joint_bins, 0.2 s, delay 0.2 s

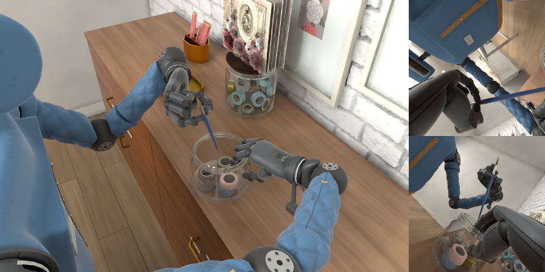R joints 83 15 -87 48 -22 76 81, 555 12 889, -23 59 -77, -28 72 64, 21, tips 17 25 124, 25 64 125, 6 61 125, -15 71 121. L joints 44 14 -10 105 112 -89 -130, 475 46 1061, 37 -93 -4, 93 37 -3, 0, tips 17 -34 107, 24 -51 109, 6 -45 65, -13 -42 58. Torso joints 283. Camera 208 -477 1514, 34 67 -65, 88 -48 -3

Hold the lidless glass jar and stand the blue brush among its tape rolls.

128 128 128 128 128 128 128 16 128 128 128 128 128 128 128 128 128 128 128 128 120 129 127 125 124 125 114 0 128 128 128 128 128 128 128 128 128 128 128 128 128
